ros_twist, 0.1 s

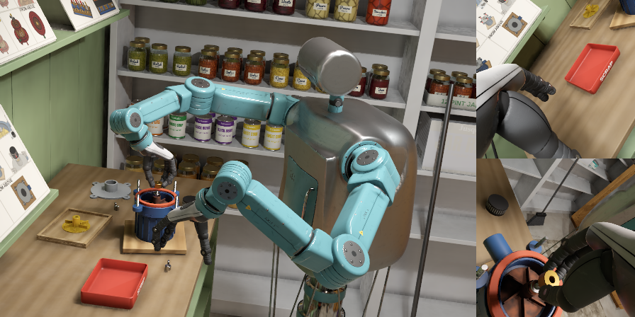R 485 -189 1046, 0 1 -100, -98 -18 0, 16, tips 14 32 124, 24 62 125, 6 63 126. L 529 291 1090, 0 0 -100, -71 71 0, 96, tips 15 12 123, 21 -106 124, 4 -106 125. Base. Camera 861 1459 1760, -33 -88 -35, -94 31 9

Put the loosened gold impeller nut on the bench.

right_twist: {linear: {x: 0.001, y: -0.001, z: 0.005}, angular: {x: 0.03, y: 0.00, z: -0.05}}
right_gripper: {position: 0.001}
right_thumb: {thumb_x: 0.000, thumb_y: 0.000, thumb_z: 0.000}
right_index: {index_x: 0.000, index_y: 0.000, index_z: 0.000}
right_middle: {middle_x: 0.000, middle_y: 0.000, middle_z: 0.000}
left_twist: {linear: {x: 0.000, y: 0.000, z: 0.000}, angular: {x: 0.00, y: 0.00, z: 0.00}}
left_gripper: {position: 0.096}
left_thumb: {thumb_x: 0.000, thumb_y: 0.000, thumb_z: 0.000}
left_index: {index_x: 0.000, index_y: 0.000, index_z: 0.000}
left_middle: {middle_x: 0.000, middle_y: 0.000, middle_z: 0.000}
cmd_vel: {linear: {x: 0.000, y: 0.000}, angular: {z: 0.00}}
